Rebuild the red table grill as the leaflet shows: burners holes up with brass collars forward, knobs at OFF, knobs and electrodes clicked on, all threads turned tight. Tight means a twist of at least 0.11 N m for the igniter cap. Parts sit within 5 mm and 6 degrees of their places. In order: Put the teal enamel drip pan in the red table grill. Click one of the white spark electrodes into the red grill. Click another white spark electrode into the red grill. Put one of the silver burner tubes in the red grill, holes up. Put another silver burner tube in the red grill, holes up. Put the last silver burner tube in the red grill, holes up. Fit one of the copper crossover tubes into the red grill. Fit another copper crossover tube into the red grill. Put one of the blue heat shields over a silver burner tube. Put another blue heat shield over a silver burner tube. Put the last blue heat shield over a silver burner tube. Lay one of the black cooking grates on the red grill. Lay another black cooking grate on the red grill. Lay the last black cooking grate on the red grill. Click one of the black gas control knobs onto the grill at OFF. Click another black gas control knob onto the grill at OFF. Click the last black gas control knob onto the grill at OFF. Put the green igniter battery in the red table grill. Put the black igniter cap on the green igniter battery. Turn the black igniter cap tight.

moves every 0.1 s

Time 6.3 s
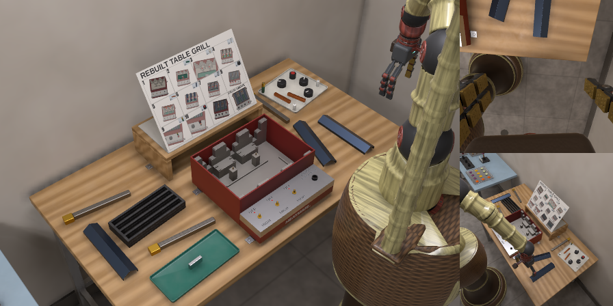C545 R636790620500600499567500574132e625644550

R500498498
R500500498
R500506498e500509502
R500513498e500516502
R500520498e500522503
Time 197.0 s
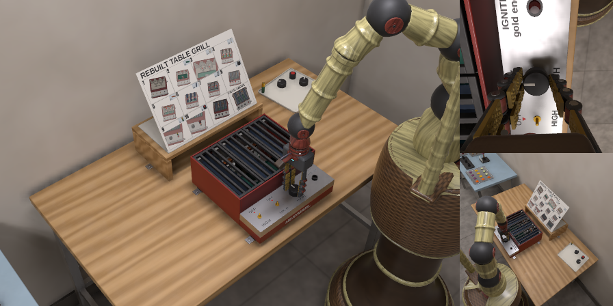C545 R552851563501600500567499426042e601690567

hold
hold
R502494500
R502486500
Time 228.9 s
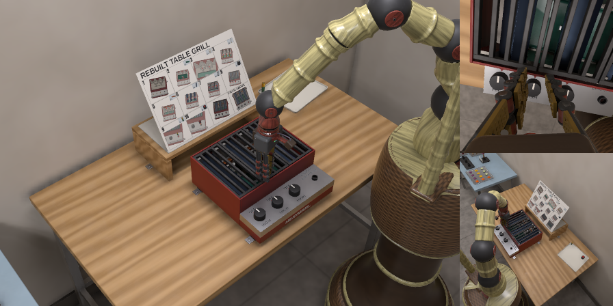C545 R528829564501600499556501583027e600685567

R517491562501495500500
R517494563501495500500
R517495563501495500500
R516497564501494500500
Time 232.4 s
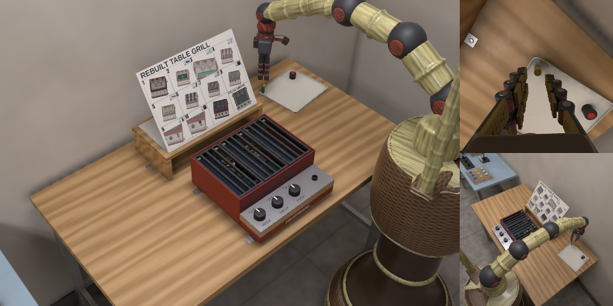C545 R533851721501600499514501599027e595735651

R501506501
R502513501
R502517501
R502517500
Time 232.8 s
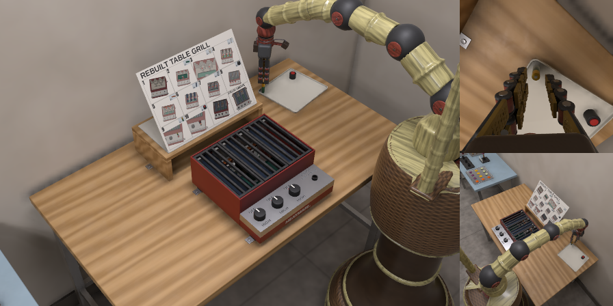C545 R533857722501600498514502599027e595739652

R501513500
R501508498
R501504498
hold
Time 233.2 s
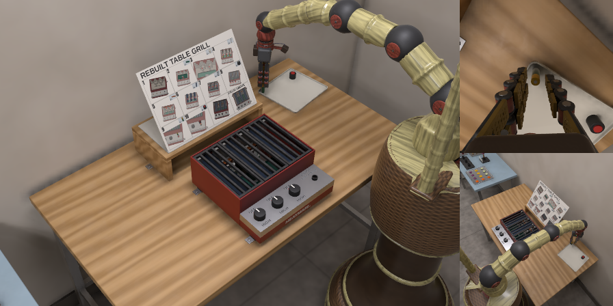C545 R533861722501600498514501599027e594742652

R501499499
R501498500501500500480
R501498499
hold
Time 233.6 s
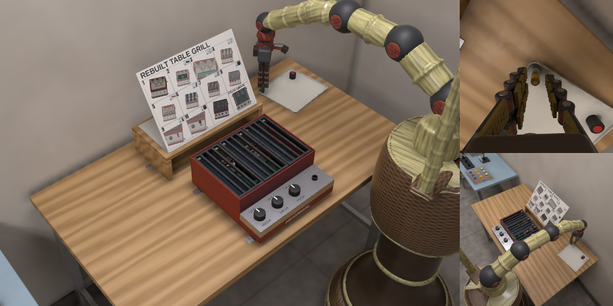C545 R533861722501600499514501599027e594742652

hold
hold
hold
hold
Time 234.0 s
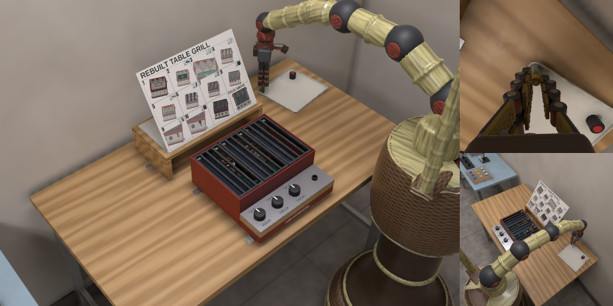C545 R533861722501600499514501599012e594742652

hold
hold
hold
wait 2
R501490499
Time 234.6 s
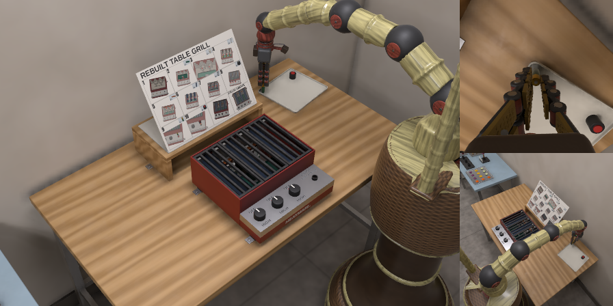C545 R533861722501600499514501599011e594742652

R502482496500499500500
R505475483500498500500
R510475467499497500500
R513472453500496500500
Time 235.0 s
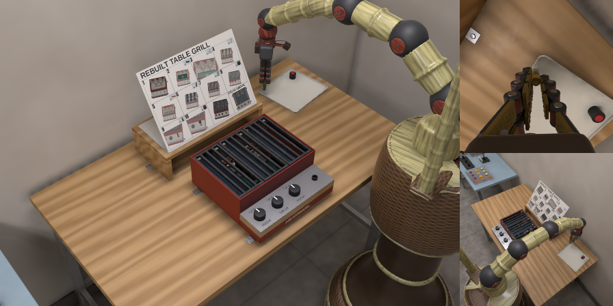C545 R535853716500600499511501599011e596730648

R515470444499495499500
R516471440499494499500
R516474440499494499500
R516476439499493499500
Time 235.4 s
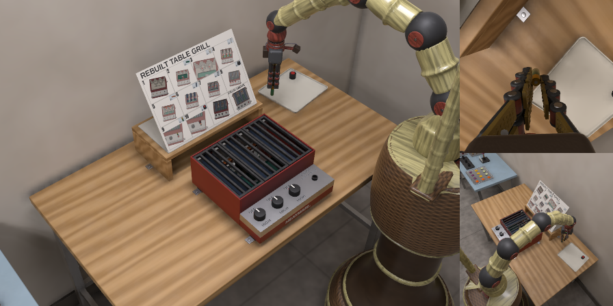C545 R541842692500600500503500600011e601707633

R516476439498492499500
R516476438498492499500
R517477438498492499500
R517479438499492499500
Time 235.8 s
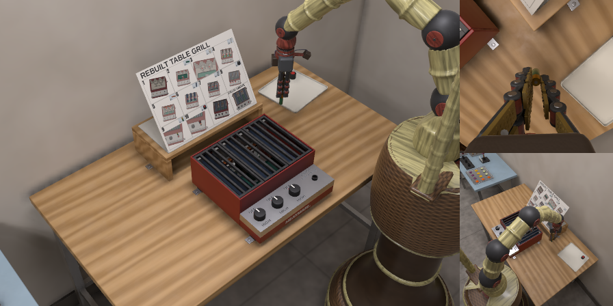C545 R548832666500600500491500600011e608691617

R517480438499492499500
R517482438499492499500
R517483437498492500500
R517485437498492500500
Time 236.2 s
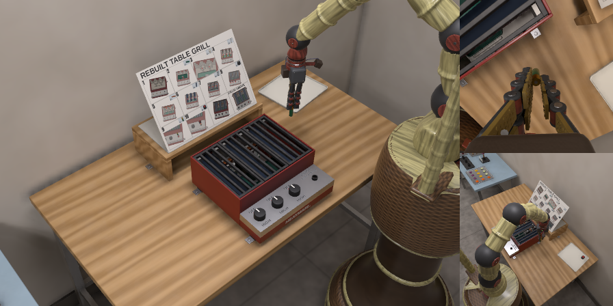C545 R555825640500600501480500598011e617680601

R517486437498492499500
R518489436499492499500
R517492435499492499500
R518496435498492500500
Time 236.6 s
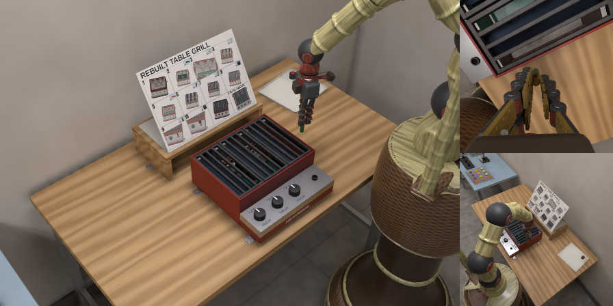C545 R562821613501600501469499595011e626672587

R517502436498493500500
R517512439498494500500
R515522444499494499500
R511530458499495499500
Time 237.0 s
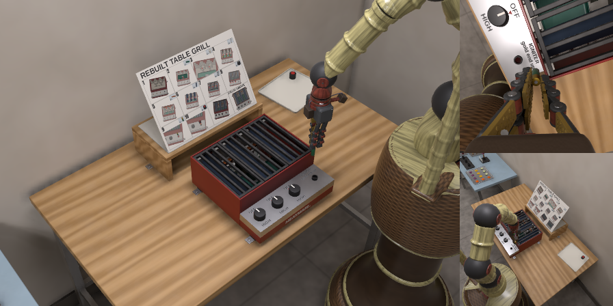C545 R569826587501600501460499592011e629671577

R507534473498496500500
R504528487
R503519496499499500500
R501508499
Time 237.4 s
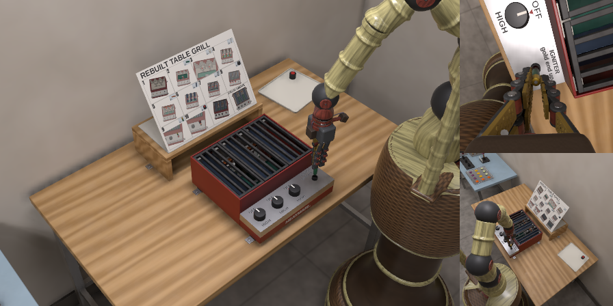C545 R571838580502600500456501590011e621677576

hold
hold
R501498500
hold
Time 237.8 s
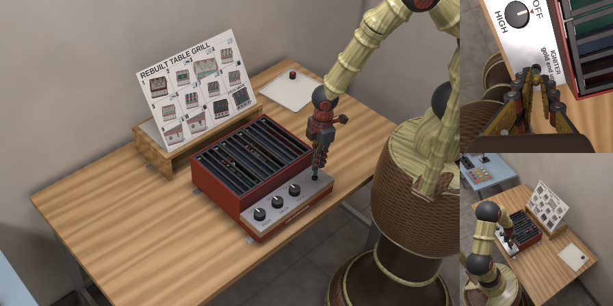C545 R571838580502600500456501590011e620677576

hold
R501499501
hold
R502498501
hold
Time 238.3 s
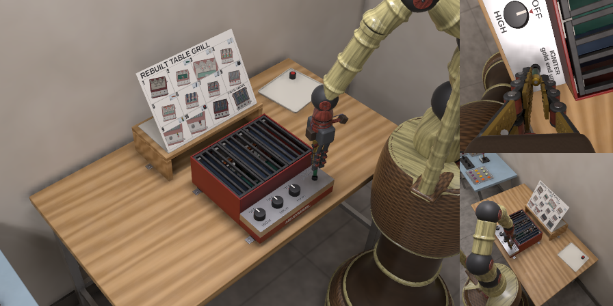C545 R571838580502600500456501590011e620677576

hold
hold
R501500499
R501501499
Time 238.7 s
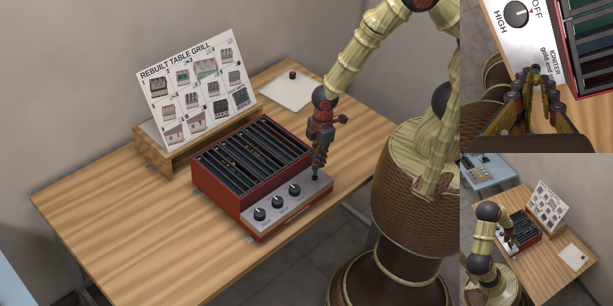C545 R571839580502600500456501590011e620677576

R501504499
R501506499
R501506500
R502504500
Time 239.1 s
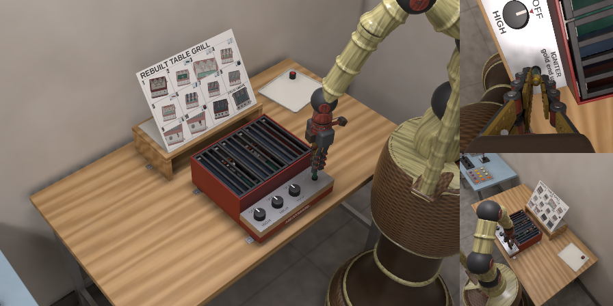C545 R570841580502600500456501590011e618679576

R502504500
hold
hold
R502502500
R502499500
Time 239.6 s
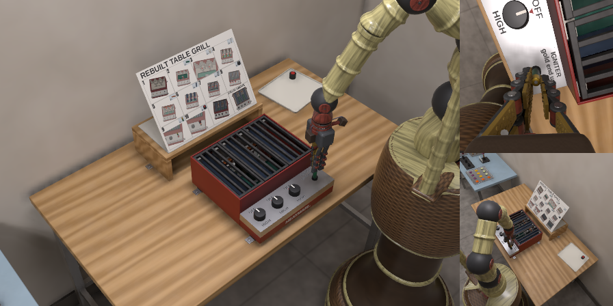C545 R570841580502600500456501590011e618679576

hold
R503500501
hold
R504501501
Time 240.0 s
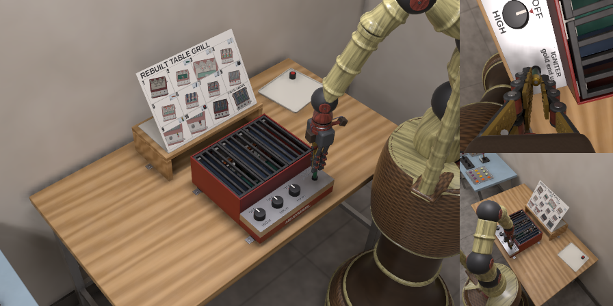C545 R571841580502600500456501590011e618679576

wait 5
R502498500
hold
hold
R502500500
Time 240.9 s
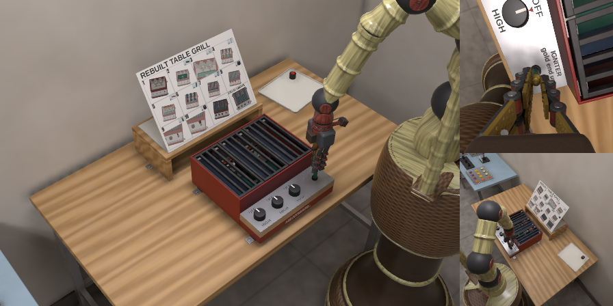C545 R571841580501600500456501590011e618679576

R502502500
hold
hold
hold
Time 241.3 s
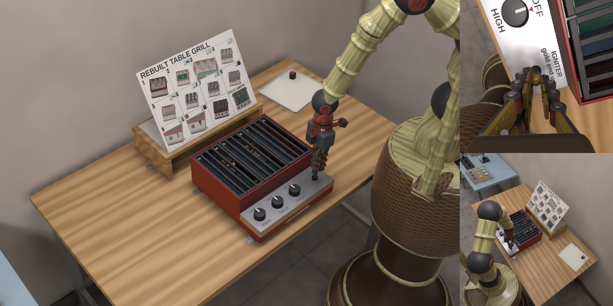C545 R571842580501600500456501590011e617679576

R501501499
R500505499
R500510499
R501514500
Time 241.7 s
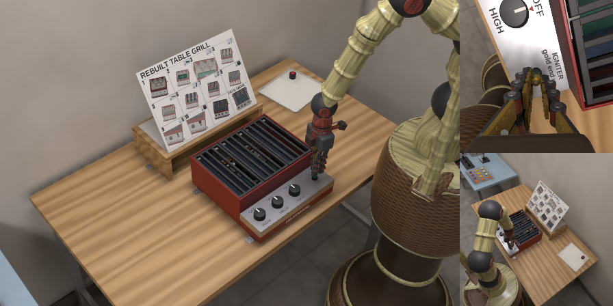C545 R571846580502600500456501590011e615681576

R501513500
R501511500
R501507500
R501504500
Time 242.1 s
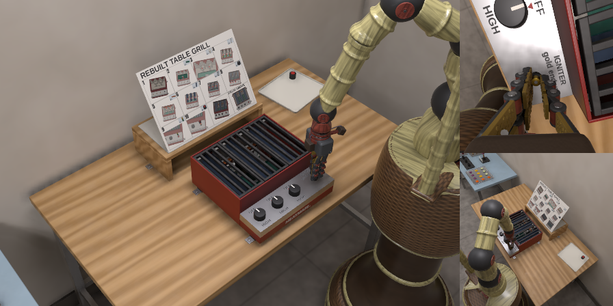C545 R571851580502600500456501590011e611685576

hold
hold
R501498500
hold
hold
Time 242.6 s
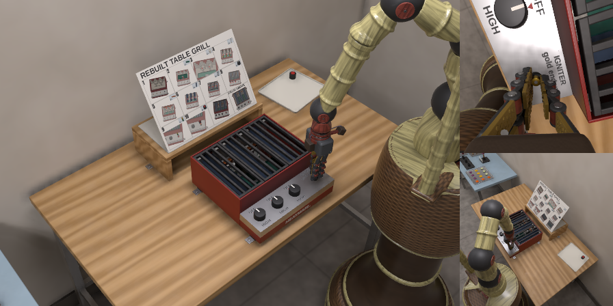C545 R571851580502600500456501590011e611685576

hold
R501499500500500500512
hold
hold
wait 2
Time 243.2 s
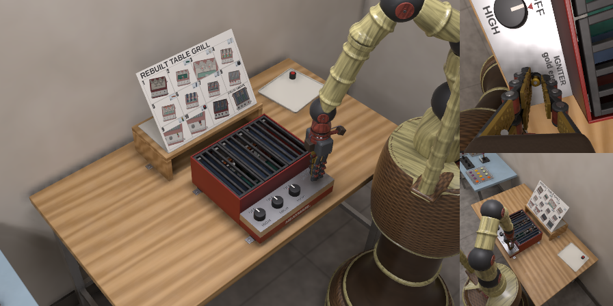C545 R571851580502600500456501590019e610685576

hold
R502495500
R502488500
R501476501501499501521
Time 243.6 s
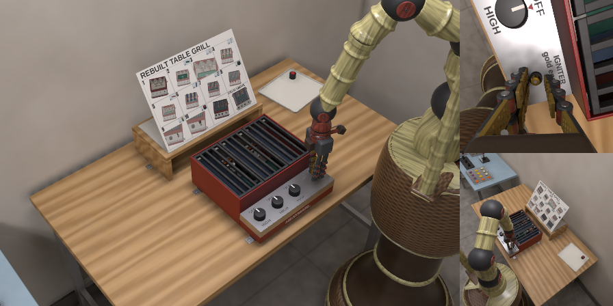C545 R571849580502600500456501590023e612684576

R502459503500497500500
R502446509500496500500
R501441518500495500500
R501444528500494500500
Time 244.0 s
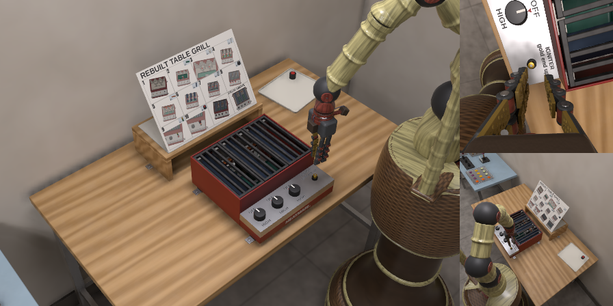C545 R571829583501600500451500587027e628672576

R500451540500494499500
R500461550500494499500
R499472557500493499500
R499481561500492499500
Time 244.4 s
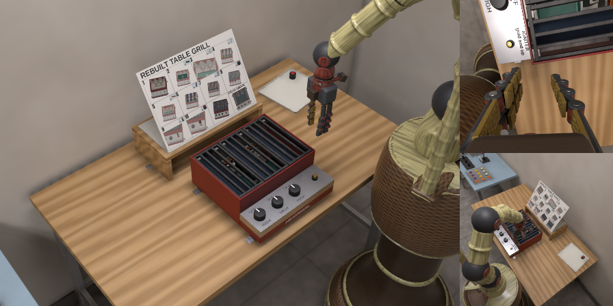C545 R570812603501600499443501582044e638667581

R500490564501492499500
R501496565501492500500
R501502565501492500500
R501505565501492500500
